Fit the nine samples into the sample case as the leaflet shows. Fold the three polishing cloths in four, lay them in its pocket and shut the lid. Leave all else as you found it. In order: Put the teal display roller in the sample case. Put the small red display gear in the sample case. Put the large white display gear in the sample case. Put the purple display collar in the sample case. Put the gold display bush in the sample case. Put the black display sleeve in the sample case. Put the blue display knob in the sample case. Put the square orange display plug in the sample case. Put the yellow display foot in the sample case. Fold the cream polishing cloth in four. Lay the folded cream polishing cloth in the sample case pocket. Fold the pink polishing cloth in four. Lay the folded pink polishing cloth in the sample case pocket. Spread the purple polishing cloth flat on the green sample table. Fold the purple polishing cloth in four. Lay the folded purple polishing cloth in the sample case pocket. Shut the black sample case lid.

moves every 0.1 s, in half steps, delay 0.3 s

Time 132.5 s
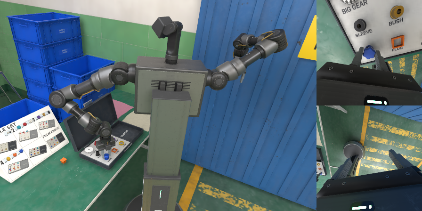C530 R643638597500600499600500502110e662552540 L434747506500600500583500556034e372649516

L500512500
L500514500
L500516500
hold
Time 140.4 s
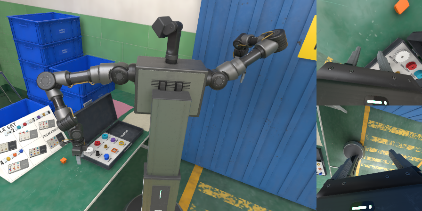C530 R643638597500600499600500502110e662552540 L398738486500600501489499599049e363621510

L465504497500464500500
L465504497500466500500
L465504497500466500500
L465502495500464500500
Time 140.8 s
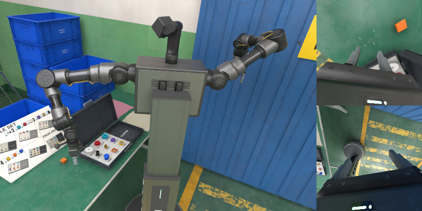C530 R643638597500600499600500502110e662552540 L391739486500600501465499594049e363618510

L463504499500464500500
L457510519500464500500
L451516541500464500500
L446520554498462501500
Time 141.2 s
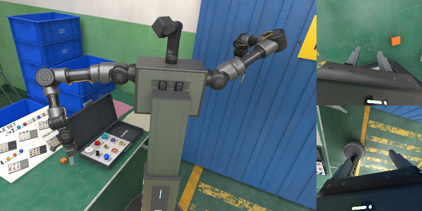C530 R643638597500600499600500502110e662552540 L383740485500600501443499582049e362617511

L447520555498464501500
L445520559500462500500
L450518553500466500500
L468512533500478500500
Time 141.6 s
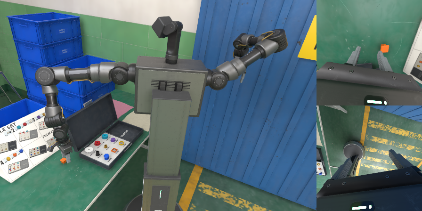C530 R643638597500600499600500502110e662552540 L374743493499600500424499565049e362615512

hold
L498500501
L500498500500500500500
hold
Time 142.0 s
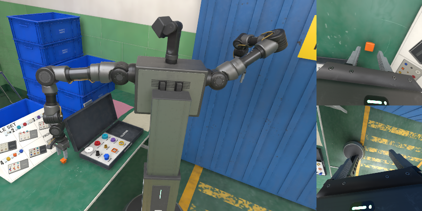C530 R642638597500600499600500502110e662552540 L365746502500600500413500549049e362615513

hold
hold
L500520497500500500497
L501540494
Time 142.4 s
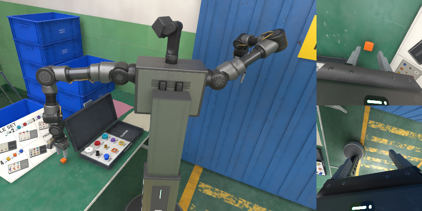C530 R643638597500600499600500502110e662552540 L365746502500600500412500548049e362615513

L502552496
L499548498
L500530500
L500512500
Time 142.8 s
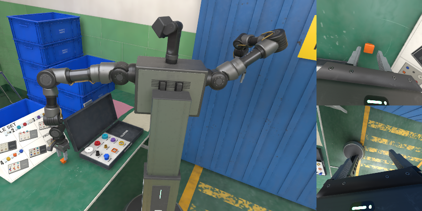C530 R643638597500600499600500502110e662552540 L365752501500600500412500548046e363621513

hold
L502500499500500500460
L500498500500500500460
L500500500500500500460
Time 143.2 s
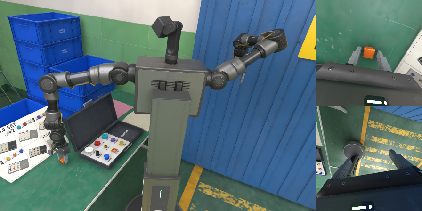C530 R643638597500600499600500502110e662552540 L365757501500600500412500548046e364625514

hold
L500500500500500500469
hold
hold
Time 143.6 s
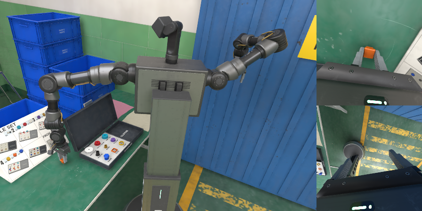C530 R643638597500600499600500502110e662552540 L365756501500600500412500548029e364625514

hold
L514476486
L528450470
L533436461
L538438464
L553452473500498500500
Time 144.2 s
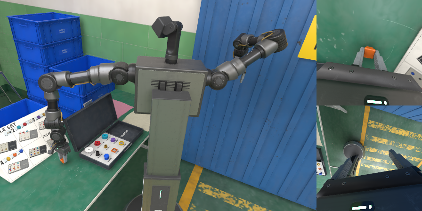C530 R642638597500600499600500502110e662552540 L368752498500600500412500548029e363621513

L570468482500496500500
L579480490499494498500
L581482489499494498500
L581480489500494500500
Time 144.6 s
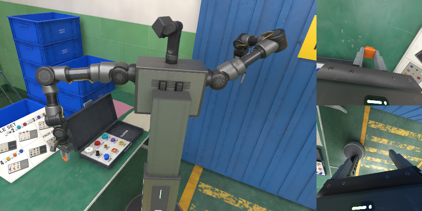C530 R643638597500600499600500502110e662552540 L378742493499600500412499547029e362614512

L582480494502494499500
L578486512
L576494534
L574498548500500500500e505532509
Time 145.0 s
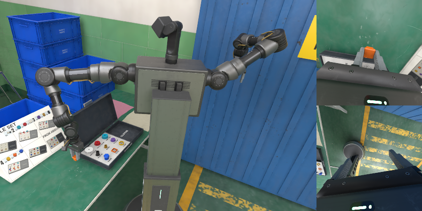C530 R643638597500600499600500502110e662552540 L394738491500600500410500543029e362617511

L572498552e506536513
L574498551
L574496548
L574496548
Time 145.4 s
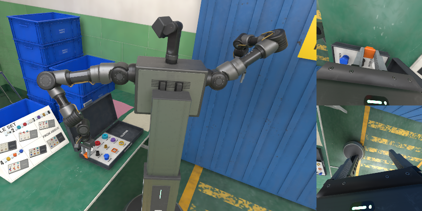C530 R643638597500600499600500502110e662552540 L410737499500600500410500543029e363623512

L574498551
L573506557
L573512562
L570514562
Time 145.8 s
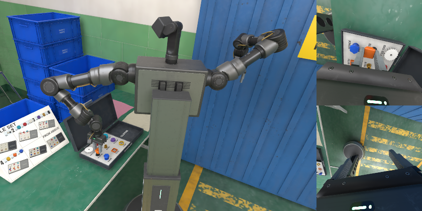C530 R643638597500600500600500502110e662552540 L424736509500600500410500543029e365632515

L566514557e541566616
L545514543e542552617
L521518527e535534582
L509522508
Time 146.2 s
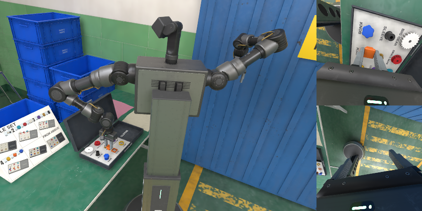C530 R642638597500600500600500502110e662552540 L439739521501600500410500543029e371646529

L507524502
L505518503
hold
L501502502
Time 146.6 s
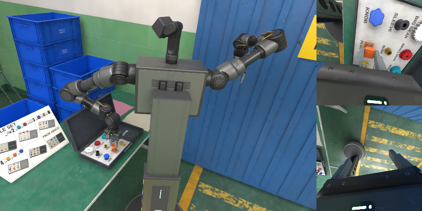C530 R643638597500600499600500502110e662552540 L442743525500600500410500543029e377651540

hold
hold
L501502494
L499506493
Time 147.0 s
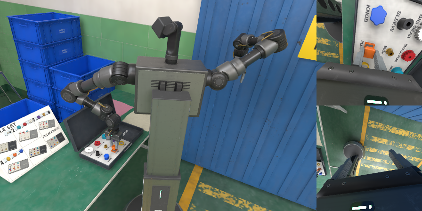C530 R643638597500600499600500502110e662552540 L443744526500600500410500543029e377652541

L499508496
L500508500
L500506500
L500506500
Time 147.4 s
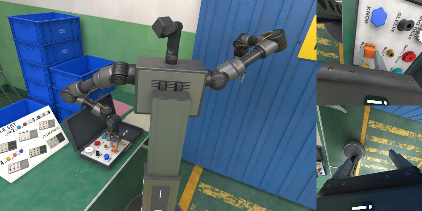C530 R643638597500600499600500502110e662552540 L443745525500600500410500543029e377653540

L500506500
L500508500
L500508500
L500508500
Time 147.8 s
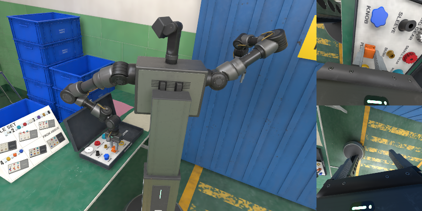C530 R643638597500600499600500502110e662552540 L443746525500600500410500543029e377653539

L502506499
L502508499
L502510499
L502514499
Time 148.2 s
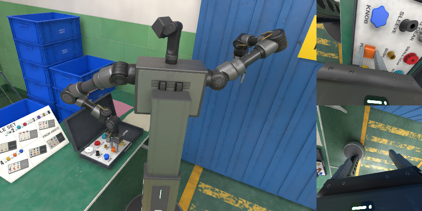C530 R643638597500600499600500502110e662552540 L443747525500600500410500543029e378654538

hold
hold
hold
L500506500
L500502500499500498515
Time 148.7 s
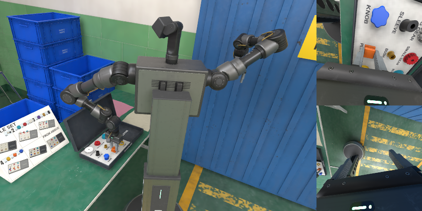C530 R643638597499600499600501502110e662552540 L443747525500600500410499543029e377654538

L500500500
hold
hold
L502498499
L502486499
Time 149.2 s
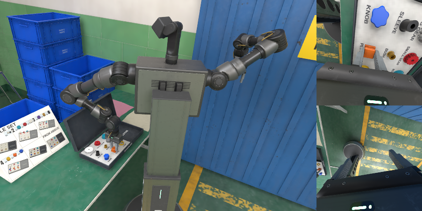C530 R643638597500600499600500502110e662552540 L443747525500600500410500543039e377654538

L499470498
L492454499
L488448497
L490464497
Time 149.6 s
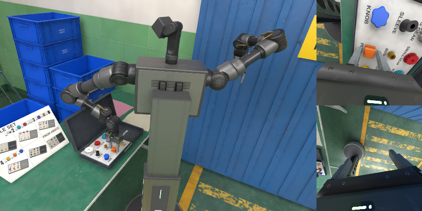C530 R643638597500600499600500502110e662552540 L443745525500600500410500543044e377653539

L496486498
hold
L500500500
hold
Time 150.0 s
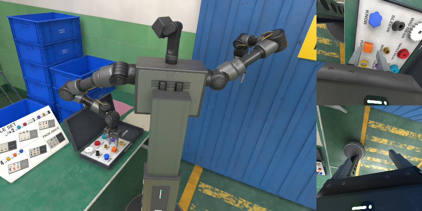C530 R643638597500600499600500502110e662552540 L441737524500600500410500543044e375648540

hold
L470486488500510500500
L438472480500520500500
L416462475501526502500
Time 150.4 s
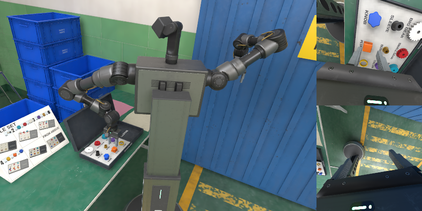C530 R643638597500600499600500502110e662552540 L441737524500600500410500543044e375648540

L416462478503528500503
L418462481502528499500
L418462484500526500500
L418462481500526500500
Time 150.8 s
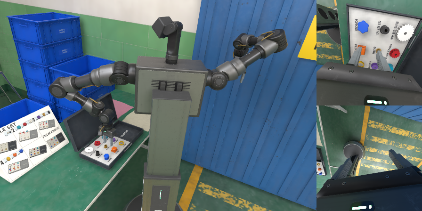C530 R642638597500600499600500502110e662552540 L430732520500600500416500554044e365630522

L420460477500528500500
L434448478500530500500
L444434481501534502500
L453428483500536500500e514390460
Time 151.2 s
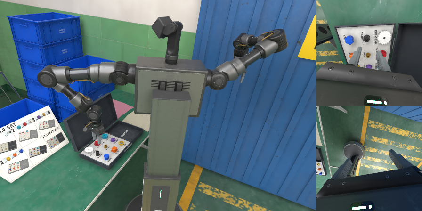C530 R643638597500600499600500502110e662552540 L413724516500600500428500569046e362608513

L455426485500538500500
L455426485500538500500
L456426484500536500500
L455426485500536500500
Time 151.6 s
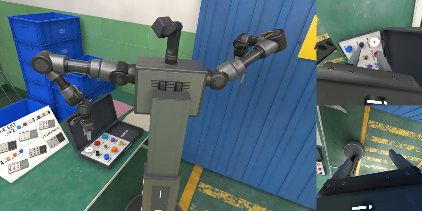C530 R642638597500600499600500502110e662552540 L402711513500600500446500584047e364586506

L451428490500538500500
L448438521500536500500
L447452558500534500500
L445458582500532500500
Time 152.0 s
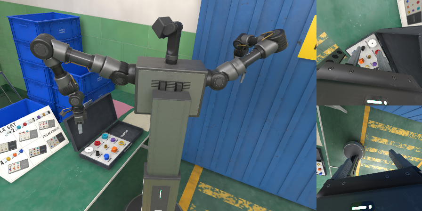C530 R643638597500600499600500502110e662552540 L393696510500600500470500595047e372565500

L443460586500532500500
L442460585500532500500
L444462583500532500500
L451478590500528500500
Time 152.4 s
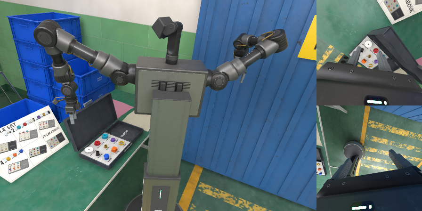C530 R643638597500600500600500502110e662552540 L383687519499600500491500600047e376557504

L458494598500522500500
L461506605500518500500
L460508606500518500500
L461508605502518499500
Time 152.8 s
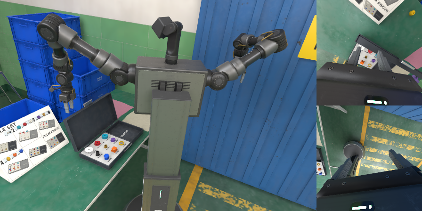C530 R643638597500600500600500502110e662552540 L372680538500600500515500599047e377554514

L461508602503518500500
L461506602501520502500
L462508600501518502500
L459522584501514502500e491542566
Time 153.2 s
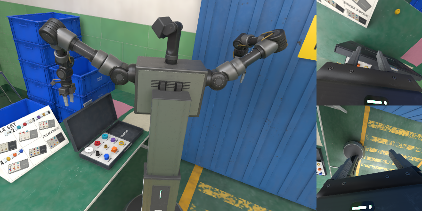C530 R642638597500600499600500502110e662552540 L364681560501600500527500596047e372562524

L454540567502512503500
L452548556502510506500
L451552554505510506500
L451548554505510506500
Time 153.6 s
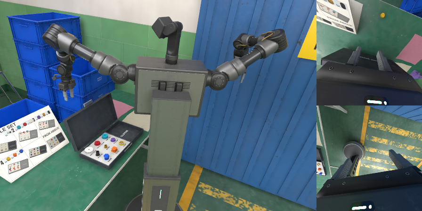C530 R643638597500600500600500502110e662552540 L356685578500600500538500593047e370571537

L451548554504510505500
L452548556502510506500
L456546553502510506500
L470530537
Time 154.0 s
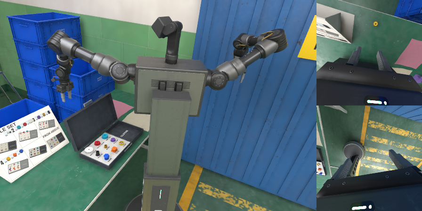C530 R642638597500600500600500502110e662552540 L346695589497600502544499590047e370582549

hold
L498500501
L500498497503502500500
hold
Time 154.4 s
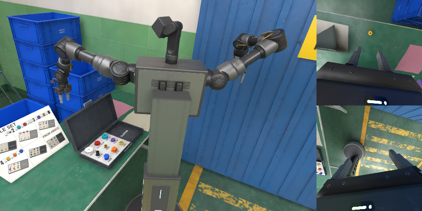C530 R642638598500600499600500502110e662552540 L338703598494600503549500587047e372589557

hold
hold
hold
L480488513
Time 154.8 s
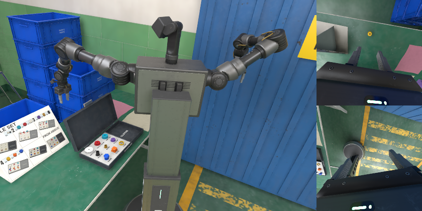C530 R643638597500600500600500502110e662552540 L338702597494600504549499587047e372589557

L463476524498498501500
L469480522
hold
hold
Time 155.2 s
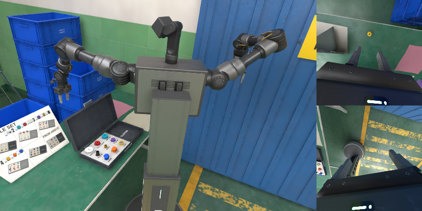C530 R643638597500600499600500502110e662552540 L336701599494600504549499587047e373590559

L500498500
hold
R502502499 L500502500
R500512500e500512500 L500512500e500510500
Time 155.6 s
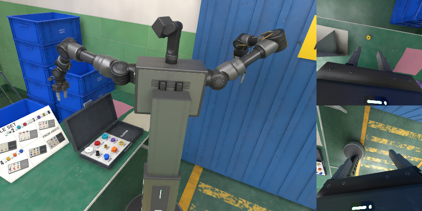C530 R643638597500600499600500502110e662552540 L333700601494600503549500587047e373590561

R500524500e500524500 L500524500e500522500
R498536501e500536500 L500536500e499534498
R500544500e501542502 L500544500e500542500
R500552500e502548503 L500552500e500550503
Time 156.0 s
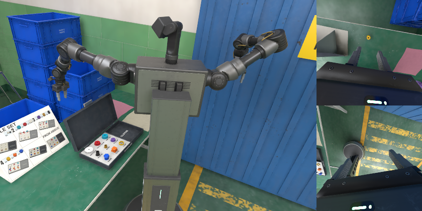C530 R643640597500600500600500502110e662554540 L333701601494600503549500587047e373593561

R500548500e501546502 L500548500e500548500
R500546500e501546502 L501546502e500546500
R500542500e500542500 L500542500e499542498
R502542499e499542498 L500540500e500540500
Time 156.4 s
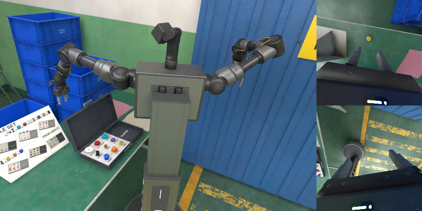C530 R643649597500600499600500502110e662563541 L333710601494600503549500587047e373602561

R502544499e500544500 L500544500e500542500
R500544500e500544500 L500544500e500544500
R500542500e500542500 L500542500e499542498
R500540500e500542500 L500540500e499540498
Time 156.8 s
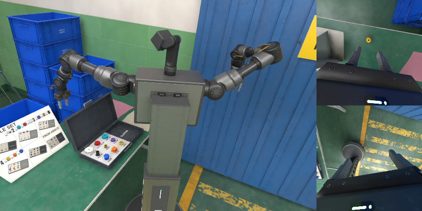C530 R643658597500600499600500502110e662572541 L333719601494600503549500587047e373611561

R500540500e500540500 L500540500e500538500
R500540500e498540501 L500540500e500540500
R500540500e497540500 L500540500e500540500
R500542500e499544498 L500542500e499542498
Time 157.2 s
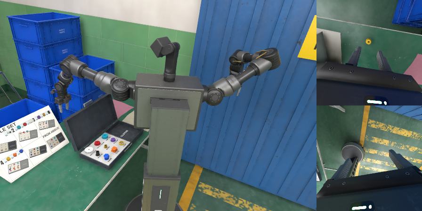C530 R643666597500600499600500502110e663580541 L333728601494600503549500587047e373619561

R500544500e500546500 L500544500e499544498
R500544500e500544500 L500544500e500542500
R500540500e500542500 L500540500e500540500
R500534500e498538497 L500532500e500534497
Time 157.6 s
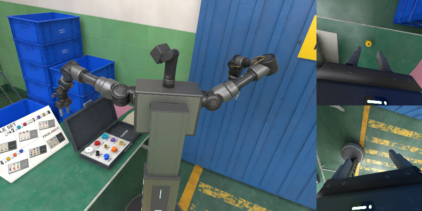C530 R643675597500600499600500502110e662589541 L333736601494600503549500587047e373628561

R500522500e496528495 L500522500e499524496
hold
hold
hold
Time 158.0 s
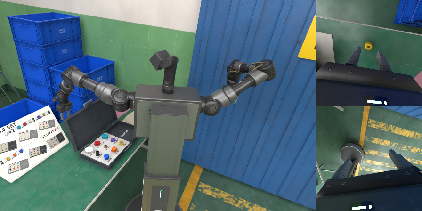C530 R643683597500600499600500502110e662596541 L333744601494600503549500587047e373635561

hold
hold
hold
R500506500 L500506500
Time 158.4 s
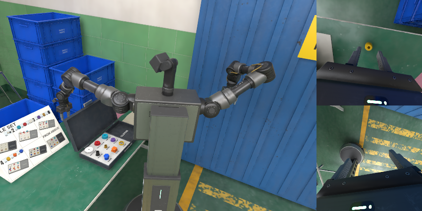C530 R643683597500600499600500502110e662597540 L333744601494600503549500587047e373635561

R502520499e501520502 L502520499e500518500
R500538500e501536502 L502538499e500536500
R500550500e501548502 L500550500e499548498
R500548500e501546502 L498548501e500548500
R500542500e500542500 L500542500e500542500
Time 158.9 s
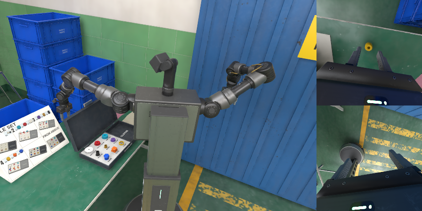C530 R643686597500600499600500502110e662600541 L333747601494600503549500587047e373639561

R499526498e496532495 L500526500e500528497
hold
hold
hold
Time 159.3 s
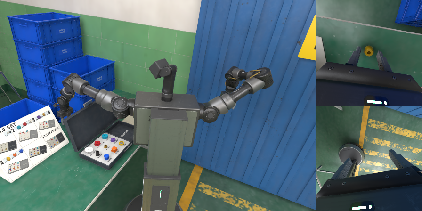C530 R643695597500600499600500502110e662609541 L333756601494600503549500587047e373647561

hold
hold
L500502500500500500460
L500500500500500500460
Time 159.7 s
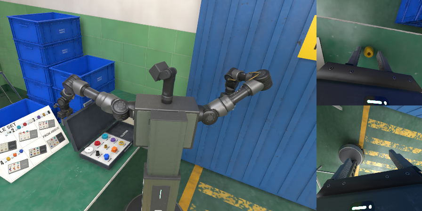C530 R642695597500600500600500502110e662609540 L333757601494600503549500587047e373648561

L502500499500500500460
L502500499500500500460
hold
hold
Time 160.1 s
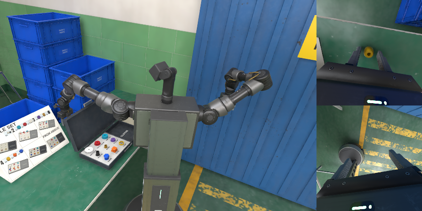C530 R642695597500600499600500502110e662609540 L333757601494600503549500587034e374648561

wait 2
R500498500 L500498500
R500492500e500492500 L500492500e500492500
R500480500e500480500 L498480501e500480500
R502470499e501468502 L498468501e500470500
R502460499e501460502 L500460500e500460500
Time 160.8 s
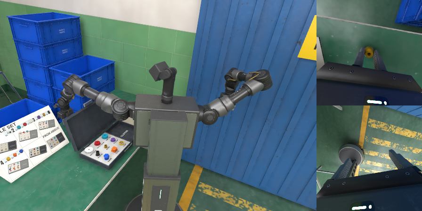C530 R642695597500600499600500502110e662608540 L333756601494600503549500587026e373647560

R502452499e500454500 L502452499e500450500
R500444500e496448498 L502444499e500444497
R500446500e496450498 L500444500e500446497
R500450500e497454500 L500450500e500452497
